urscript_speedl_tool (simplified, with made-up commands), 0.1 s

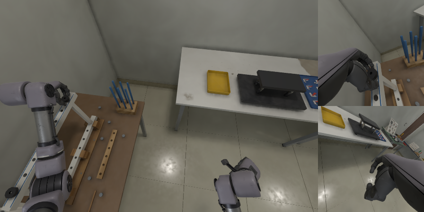R 365 718 76, 0 100 0, 86 0 52, 17, tips 15 24 109, 23 69 110, 5 44 74, -11 40 66, -27 37 60. L -445 558 364, 1 100 1, 17 1 -98, 42, tips 14 -18 124, 23 -76 125, 5 -75 126, -11 -40 65, -27 -38 58. Base. Head -6 60. Camera 923, 0 87 50, 100 0 0

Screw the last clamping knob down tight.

right: speedl(in_tool([0.000, 0.000, 0.000, 0.00, 0.00, 0.00]), a=5)
right: rq_move(209)
right: set_thumb([0.000, 0.000, 0.000])
right: set_index([0.000, 0.000, 0.000])
right: set_middle([0.000, 0.000, 0.000])
right: set_ring([0.000, 0.000, 0.000])
right: set_little([0.000, 0.000, 0.000])
left: speedl(in_tool([-0.001, -0.004, 0.001, -0.04, -0.02, -1.95]), a=5)
left: rq_move(143)
left: set_thumb([0.000, 0.000, 0.000])
left: set_index([0.000, 0.000, 0.000])
left: set_middle([0.000, 0.000, 0.000])
left: set_ring([0.000, 0.000, 0.000])
left: set_little([0.002, 0.009, 0.011])
set_base([0.000, 0.000, 0.00])
set_head([0.00, 0.00])
